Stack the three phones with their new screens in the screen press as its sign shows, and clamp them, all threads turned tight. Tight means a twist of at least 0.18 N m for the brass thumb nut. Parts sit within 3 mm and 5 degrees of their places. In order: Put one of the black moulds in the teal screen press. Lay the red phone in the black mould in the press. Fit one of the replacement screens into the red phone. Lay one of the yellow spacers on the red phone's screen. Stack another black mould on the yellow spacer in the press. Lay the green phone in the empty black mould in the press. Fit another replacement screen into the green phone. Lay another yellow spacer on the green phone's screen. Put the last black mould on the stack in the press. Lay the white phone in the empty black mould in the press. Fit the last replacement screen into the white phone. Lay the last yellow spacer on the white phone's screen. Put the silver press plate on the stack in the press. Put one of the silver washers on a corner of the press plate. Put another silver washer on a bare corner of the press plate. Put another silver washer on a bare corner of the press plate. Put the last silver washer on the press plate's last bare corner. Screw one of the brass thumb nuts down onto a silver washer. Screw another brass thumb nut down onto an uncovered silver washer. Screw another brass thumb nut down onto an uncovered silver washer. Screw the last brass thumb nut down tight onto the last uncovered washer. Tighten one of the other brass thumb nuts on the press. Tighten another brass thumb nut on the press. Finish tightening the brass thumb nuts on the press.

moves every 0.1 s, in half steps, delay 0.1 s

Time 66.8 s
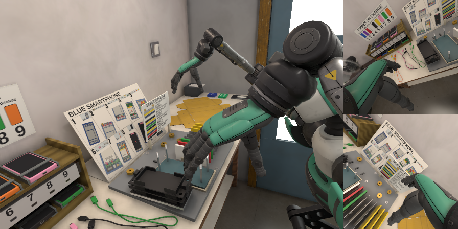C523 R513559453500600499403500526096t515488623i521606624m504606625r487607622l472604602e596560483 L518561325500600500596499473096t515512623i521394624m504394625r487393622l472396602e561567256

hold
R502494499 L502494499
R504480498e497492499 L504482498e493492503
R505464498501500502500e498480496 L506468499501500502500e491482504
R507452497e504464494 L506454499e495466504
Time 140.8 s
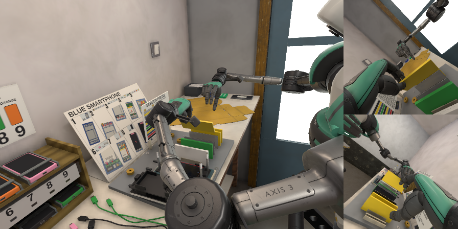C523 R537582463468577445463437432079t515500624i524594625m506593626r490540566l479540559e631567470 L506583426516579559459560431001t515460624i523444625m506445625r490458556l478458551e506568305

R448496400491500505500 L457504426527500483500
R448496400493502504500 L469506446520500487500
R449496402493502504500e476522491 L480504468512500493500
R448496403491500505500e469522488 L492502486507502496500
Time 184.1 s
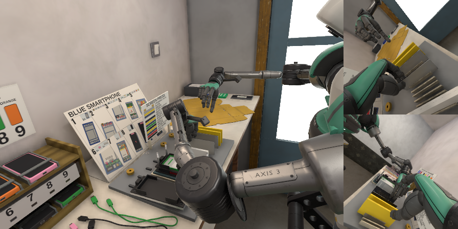C523 R534582460470581450461442429074t515503624i524592625m506591625r490540566l478539559e631559472 L511607435494598520449514415000t515459623i523446625m507446625r490460563l479461557e510572324

L501436497i498508497l500500498
L499410498r500500497l500500498
L494408490507500496500
L485430472517502490500r500499497l500499498
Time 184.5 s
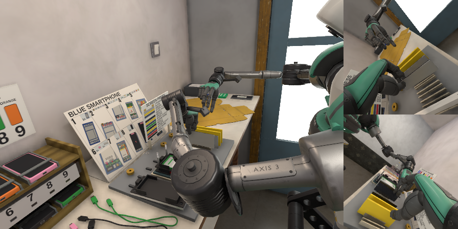C523 R534582460470581450461442429074t515503624i524592625m506591625r490540566l478539559e631559472 L511596434494598520449514415000t515459624i524446625m507446625r490460560l479460555e508566325

R498498492 L475462455526500484500
R490498480498500501500 L470482448531500481500
R480498460497500502500 L469494446534500479500r500499498l500499498
R470496439493500504500 L469498446534500479500e516548427
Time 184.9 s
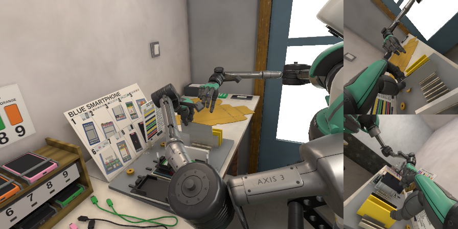C523 R534582458470581450461441429074t515503624i524592625m506591625r490540566l478539559e631559472 L507585428503594535451532419000t515459624i524446625m507446625r490459558l478459553e507570314

R461494421491500505500 L469500446533500482500e520544434
R456494412490500506500 L469498446533500482500m498508496r499499499
R454496409490500506500 L469500446532500480500
R454496409491500505500 L469500449532500480500
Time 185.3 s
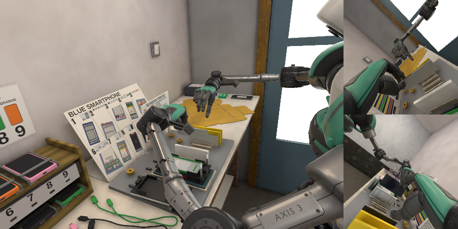C523 R526581443468577445463437432074t515503624i524592625m506591625r490540566l478539559e628562472 L501584417515581557457557430000t515459624i524446625m507446625r490458556l478458551e511579300

R454494409491500505500 L471502452532500483500
R454494409490500506500 L477502458527500486500
R457494414490500506500 L483500468519500489500
R464494426491502505500 L490498483512502493500
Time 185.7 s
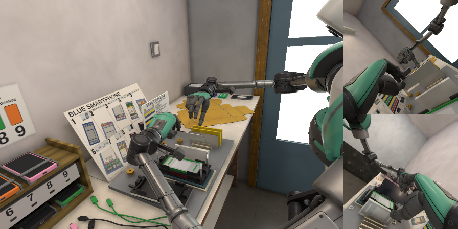C523 R516580424466572440466431436074t515503624i524592625m506591625r490540566l478539559e621568469 L496584408523565573466575444000t515459624i524446625m505446625r490458556l478458551e518588294

R474496446493502504500 L496500493507502496500
R485498467
R493498485
L500498500
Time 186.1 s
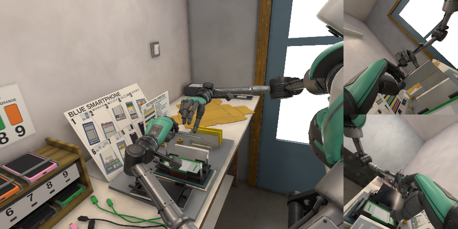C523 R510580412464569437467427440074t515503624i524592625m506591625r490540566l478539559e615572467 L494584406526559576468580449000t515459624i524446625m505446625r490458556l478458551e520590293

hold
R500500500
hold
R497506495
R493514485503498501500
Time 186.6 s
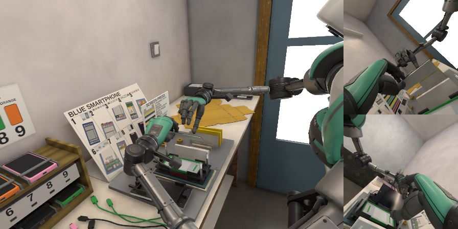C523 R510580412463568437467427440074t515503624i524592625m506591625r490540566l478539559e615572467 L494584406526559576468580449000t515459624i524446625m505446625r490458556l478458551e520590293

R490522480504498502500
R489522478
R491520482
R492516484 Lt501486495m500507497r500499500
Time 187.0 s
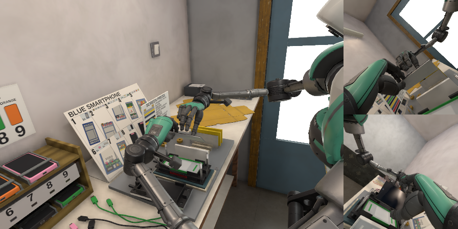C523 R508584408463569438468428439074t515503624i524592625m506591625r490540566l478539559e612574465 L494584406526559576468580449000t515459624i524446625m505446625r490458556l478458551e520590293

R495510491
R497504495
hold
hold
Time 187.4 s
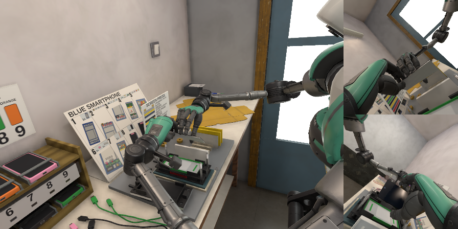C523 R507586406463569438468428439074t515503624i524592625m506591625r490540566l478539559e611575464 L494584406526559576468580449000t514459624i524446625m506446625r490457556l478458551e520590293

hold
R500498500501502502500
R500500500501504502500
hold
hold
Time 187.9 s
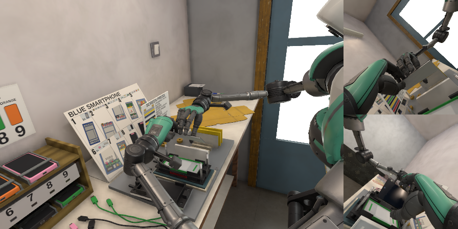C523 R506586406462569439468428439074t515503624i524592625m506591625r490540566l478539559e612575464 L494584406526559576468580449000t514459624i524446625m506446625r490457556l478458551e520590293

hold
Rt500506500i500495500m500495500
hold
Rt500506500i500495500m500495500
Rt500505500i500495500m500495500
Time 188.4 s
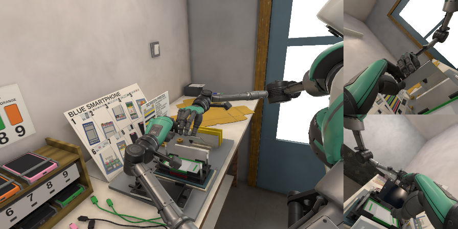C523 R506586406462569439468428439065t515507624i524587625m506587625r490540566l478539559e612575464 L494584406526559576468580449000t514459624i524446625m506446625r490457556l478458551e520590293

Rt500505500i500495500m500495500
Rt500505500i500495500m500495500
Rt500501500i500499500m500499500
Rt500510500i500496500m500496499r500500499l501500499
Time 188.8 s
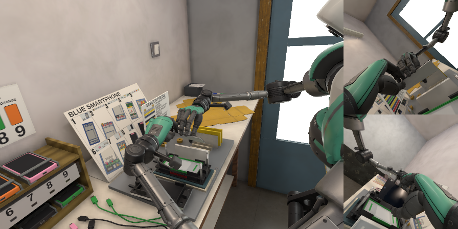C523 R506586406462569439468428439059t515510624i524583625m506583625r490540566l478539559e612575464 L494584406526559576468580449000t514459624i524446625m506446625r490457556l478458551e520590293

Rt501519498i499492499m500492498r500500497l501500497
Rt502525497i499489499m500489498
Rr500500497
Rt501525496i499488499m500488498r500500497l501500498
Rl501501498
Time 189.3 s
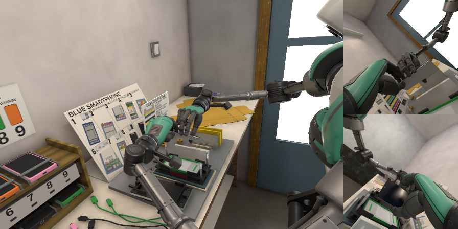C523 R506586406462569439468428439056t515512625i524583625m507583625r490540563l479539556e612575464 L494584406526559576468580449000t514459624i524446625m506446625r490457556l478458551e520590293

Rr500500497l500501498
hold
Rt502533492i499483498m499483496r500501497l500500498 Lt501493497i499504498m500504498
Rt503535492i499482498l500501498 Lt499500500i500501500m500501500
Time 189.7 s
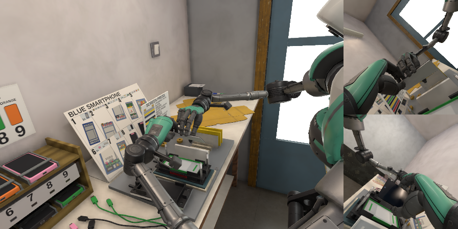C523 R506586406462569439468428439056t515512624i524583625m507583625r490540559l479540554e612575464 L494584406526559576468580449000t514459624i524446625m506446625r490457556l478458551e520590293

Rm499482496r500501498 Lt500501500i500499500m500499500
Rr499501498l500501498 Lt500501500i500498500m500498500
Lt500502500i500497500m500497500
Lt500502500i500497500m500497500
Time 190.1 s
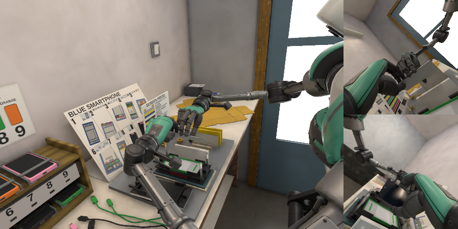C523 R506586406462569439468428439055t516512625i524582625m506582625r490542557l478542551e612575465 L494584406526559576468580449002t514461624i524445625m506444625r490457556l478458551e520590293

Rt502536491r500502499 Lt500505500i500495500m500495500r500501504l500501503
Lt501505500
Lr500502507l501502506
hold
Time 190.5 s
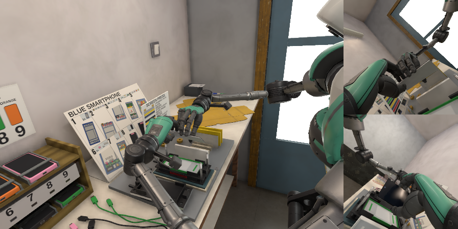C523 R506586406462569439468428439055t515512625i524583625m506582625r490543556l478542551e612575464 L494584406526559576468580449012t515466624i524440625m506439625r490458559l478459554e520590293

L497492488r500499503l500500503
L489478467498500501500r500500502l500500502e492484475
R501500497504500500500 L477474444489502505500r500500502e484468458
R500500496508500498500 L467484427476504507500r500501502e478454453
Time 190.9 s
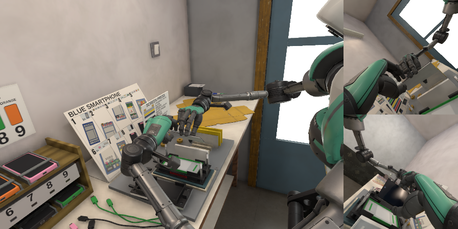C523 R506586406462569439468428439055t515512625i524583625m506582625r490543556l478542551e612575464 L493581401526560575467579448013t515467624i524439625m506439625r490459564l478460558e519589291

R495502491514500492500 L463496420467504508500l501500501
R493506488521500485500 L462502418462504511500
R492506484527500483500e469452510 L463506420461504512500
R491508482531500481500 L462508422461506512500
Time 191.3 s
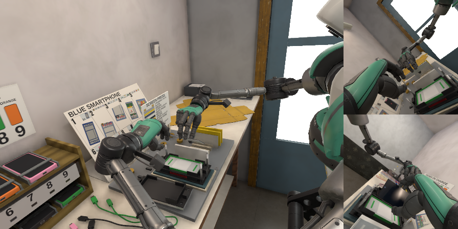C523 R506587405467579448463438431055t515512625i524583625m506582625r490543556l478542551e609572466 L485581385523578559461563433013t515467624i524439625m506439625r490459566l479461559e515579282

R490508480532498480500 L464508426462506511500
R490510480532498480500 L466508429464504510500
R490508483532500480500 L473506444472502508500
R490510483532500480500 L483504464482502504500
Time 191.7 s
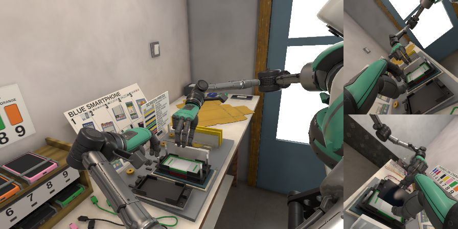C523 R504590401480592466457461419055t515512625i524583625m506582625r490543556l478542551e601562466 L478583369518591537454541421013t515467624i524439625m506439625r490459566l479461559e512571278

R489510481532500480500 L491502482490502504500
R490512480532500480500e447454478
R491524482530500484500e453464477
R493544485523498488500e463484478
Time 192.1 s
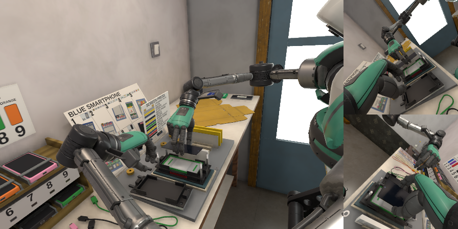C523 R502593398493599488453487413055t515512625i524583625m506582625r490543556l478542551e591553463 L476584365516594531453535419013t515467624i524439625m506439625r490459566l479461559e511568277

R495556491514500492500
R498550497
R500534500502500499500
hold
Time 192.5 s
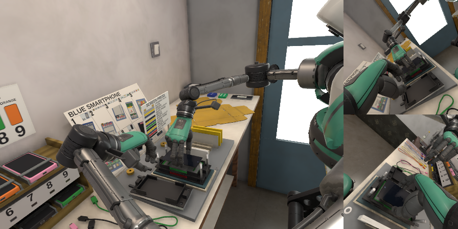C523 R501603397499600497452497412055t515512625i524583625m506582625r490543556l478542551e585553459 L476584365516594531453535419013t515467624i524439625m506439625r490459566l479461559e511568277

R502502499 L502498499
hold
hold
R500506500
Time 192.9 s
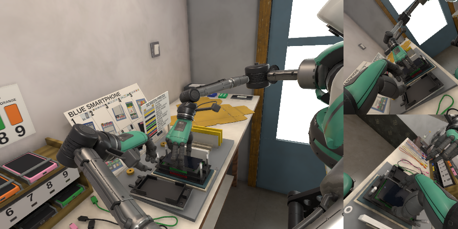C523 R502604397499600497452497412055t515512625i524583625m506582625r490543556l478542551e585554459 L476584365516594531453535419013t515467624i524439625m506439625r490459566l479461559e511568277

R500512500501500502500
R502512499
hold
hold
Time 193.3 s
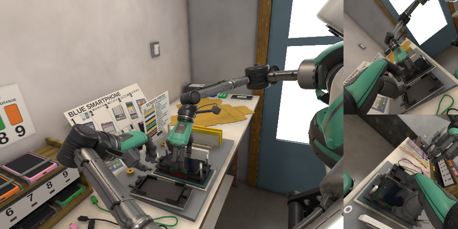C523 R502606397498600498453497412055t515512625i524583625m506582625r490543556l478542551e585554459 L476584365516594531453535419013t515467624i524439625m506439625r490459566l479461559e511568277

hold
R498498501
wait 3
Rt501518497i499491499m500491498
Rt501500500i500499500m500499500
Rt500499500i500501500m500501500
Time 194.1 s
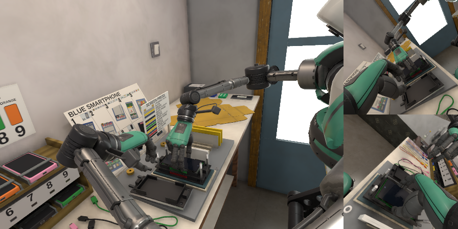C523 R501606397498600498452497412056t515512625i524583625m506582625r490543556l478542551e585554459 L476584365516594531453535419013t515467624i524439625m506439625r490459566l479461559e511568277

Rt500499500i500502500m500502500
Rt500499500i500503500m500503500
Rt500499500i500503500m500503500
Rt500494500i500505500m500505500r500498504l500499503
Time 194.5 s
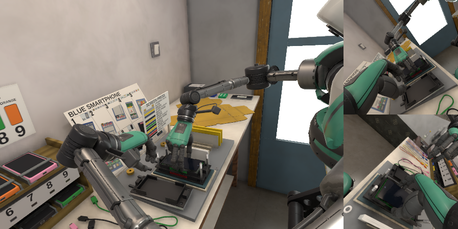C523 R501606397498600498453497412061t516509624i524585625m506585625r490543556l478542551e585554459 L476584365516594531453535419013t515467624i524439625m506439625r490459566l479461559e511568277

Rt500496500i500503500m500503500
Ri500501500m500501500r500498507l501498506
Rt499500500i500499500m500499500r500500504
Rr500500504l500500503
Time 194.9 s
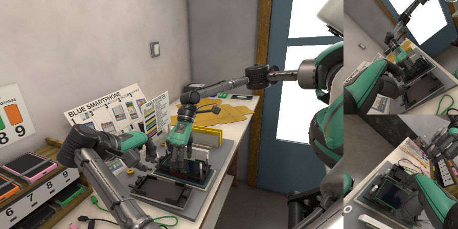C523 R501606397498600498453497412069t516505625i524589625m506589625r490541560l478540554e585554459 L476584365516594531453535419013t515467624i524439625m506439625r490459566l479461559e511568277

Rt500501500i500499500r500500502l500500502
Rt500501500r500500502l500500502
Rr500500502
hold
R501484502t500494500i500506500m500506500r500499501 L503500505t500498500m500501500
R500460500 L509500515498500501500t501489497i499504499m500505498r500500499l500500499
